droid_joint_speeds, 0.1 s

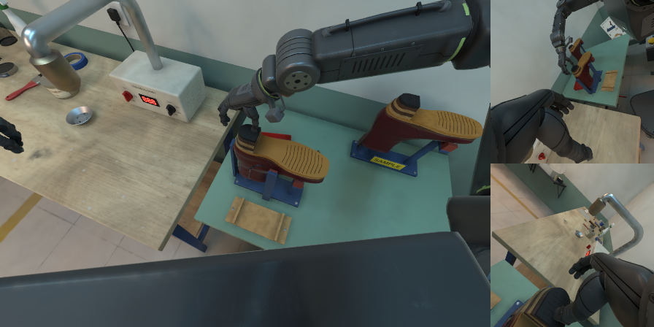R joints 110 39 -113 121 84 -38 23, 435 -23 287, 0 0 -100, 45 89 0, 58, tips 12 4 104, 20 75 106, 5 74 105, -9 36 50, -18 34 45. L joints 55 117 -43 123 140 -71 -54, 303 362 411, 0 0 -100, -46 89 0, 66, tips 13 0 105, 18 -79 105, 3 -79 105, -10 -79 102, -23 -79 90. Torso joints 859. Base. Head -5 61. Camera 117 -5 661, 49 -5 -87, -10 -100 0

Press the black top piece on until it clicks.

[-0.08, -0.04, -0.02, -0.03, -0.12, 0.03, 0.06, 0.27, 0.000, 0.000, 0.000, 0.000, 0.000, 0.000, 0.000, 0.000, 0.000, 0.000, 0.008, 0.009, 0.006, -0.007, 0.014, 0.01, 0.02, 0.00, 0.02, 0.01, 0.00, 0.00, 0.17, 0.000, 0.000, 0.000, 0.000, 0.000, 0.000, 0.000, 0.000, 0.000, 0.000, 0.000, 0.000, 0.000, 0.000, 0.000, 0.000, 0.000, 0.000, 0.00, 0.00, 0.00]
